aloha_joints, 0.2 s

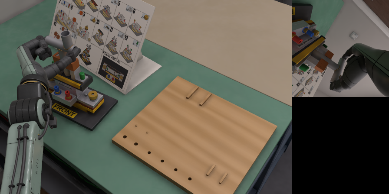R joints -27 -7 107 -7 -9 -84, 623 223 241, 98 -20 2, 20 98 -1, 57, tips 20 4 149, 20 106 150, 8 54 76, -14 51 68. Torso joints 807. Base. Camera 15 -265 819, 64 25 -73, 36 -93 -1
[-0.468, -0.126, 1.874, -0.127, -0.165, -1.469, 0.50, 0.020, 0.004, 0.149, 0.020, 0.106, 0.150, 0.008, 0.054, 0.076, -0.014, 0.051, 0.068, 0.807, 0.000, 0.000, 0.000]

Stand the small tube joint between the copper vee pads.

[-0.467, -0.126, 1.865, -0.127, -0.157, -1.469, 0.37, 0.021, 0.041, 0.146, 0.022, 0.073, 0.148, 0.008, 0.053, 0.077, -0.014, 0.051, 0.068, 0.807, 0.000, 0.000, 0.000]
